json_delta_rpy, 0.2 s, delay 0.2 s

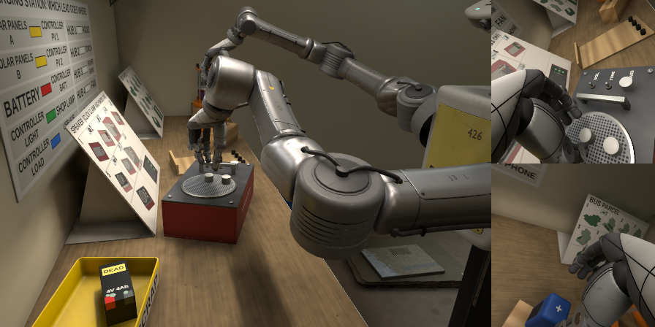R 635 -684 1094, 1 2 -100, 92 -38 0, 70, tips 12 8 134, 25 94 136, 7 94 135, -11 94 132. L 644 -131 975, 0 0 -100, -53 85 0, 34, tips 14 -25 134, 26 -76 135, 6 -76 136, -11 -44 71. Base. Camera 615 645 1271, -7 -93 -36, -100 6 2

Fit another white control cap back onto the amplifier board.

{"left": {"position": {"x": 2.5, "y": -1.8, "z": -11.2}}}
